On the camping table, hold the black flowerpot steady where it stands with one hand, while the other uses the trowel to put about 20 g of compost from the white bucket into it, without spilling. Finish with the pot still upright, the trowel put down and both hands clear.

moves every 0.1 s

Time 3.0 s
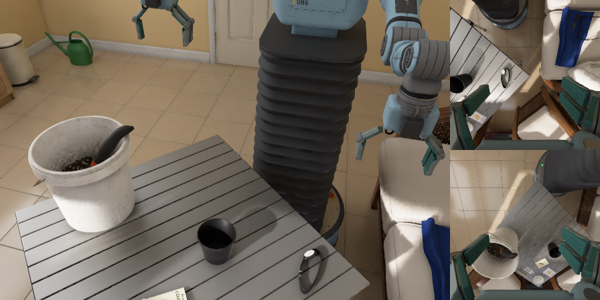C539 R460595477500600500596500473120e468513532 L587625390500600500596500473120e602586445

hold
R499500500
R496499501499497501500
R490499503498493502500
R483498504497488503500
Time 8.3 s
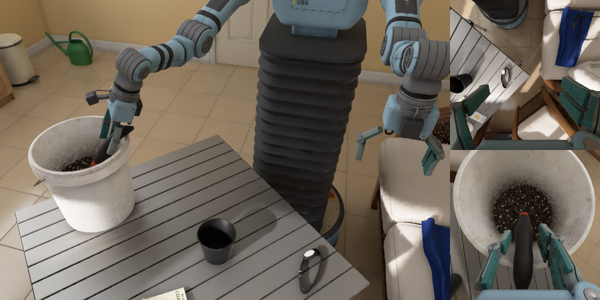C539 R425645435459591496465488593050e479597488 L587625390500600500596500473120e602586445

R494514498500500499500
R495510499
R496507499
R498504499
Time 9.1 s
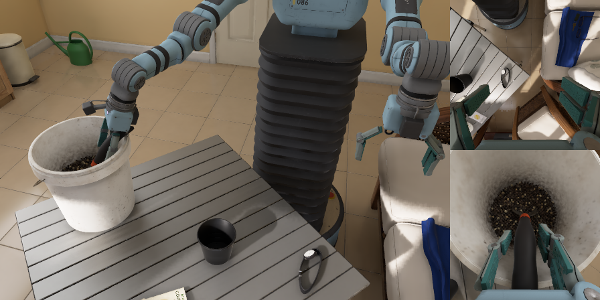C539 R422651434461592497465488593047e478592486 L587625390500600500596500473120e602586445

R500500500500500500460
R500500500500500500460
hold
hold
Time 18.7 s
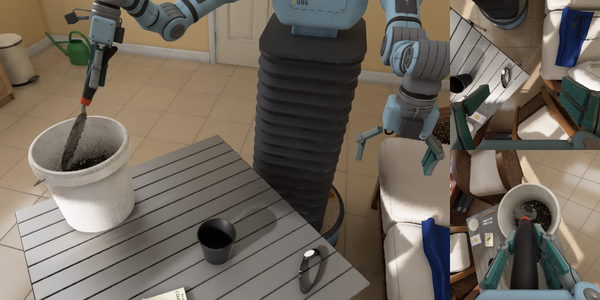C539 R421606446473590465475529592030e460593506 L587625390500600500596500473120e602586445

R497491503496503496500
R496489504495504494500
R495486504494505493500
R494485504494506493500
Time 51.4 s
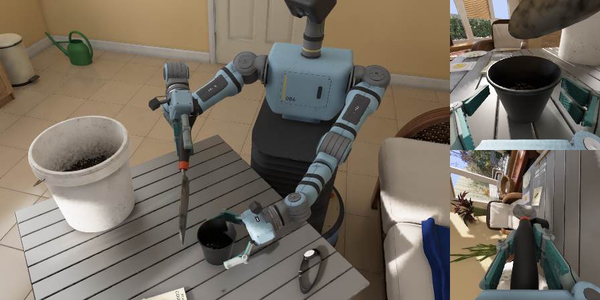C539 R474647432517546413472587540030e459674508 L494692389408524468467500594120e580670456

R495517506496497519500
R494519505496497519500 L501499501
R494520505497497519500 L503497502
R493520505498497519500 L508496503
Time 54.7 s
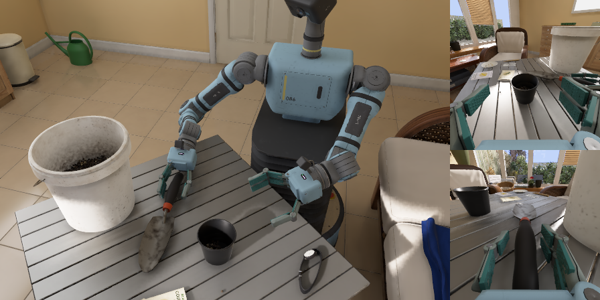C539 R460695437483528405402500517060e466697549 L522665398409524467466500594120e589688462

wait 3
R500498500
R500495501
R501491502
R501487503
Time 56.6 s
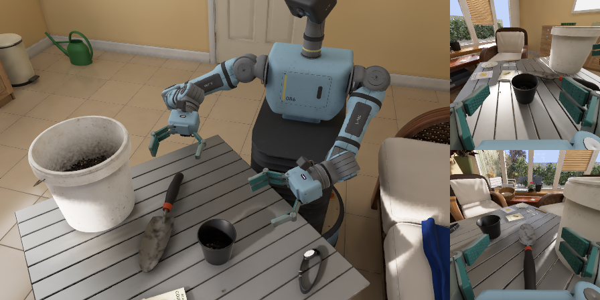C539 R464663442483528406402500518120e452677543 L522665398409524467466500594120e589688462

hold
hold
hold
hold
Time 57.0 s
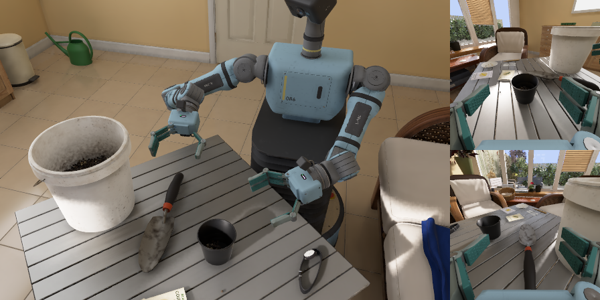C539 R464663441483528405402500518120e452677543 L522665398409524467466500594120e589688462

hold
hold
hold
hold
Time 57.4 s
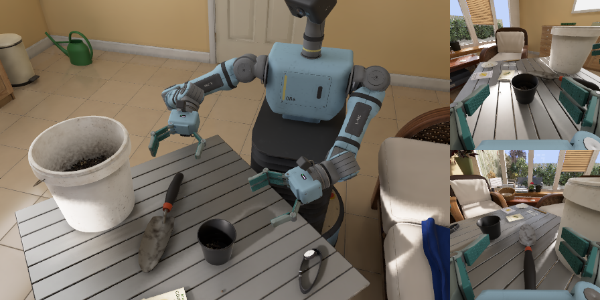C539 R464663441483528405402500518120e452677543 L522665398409524467466500594120e589688461

done
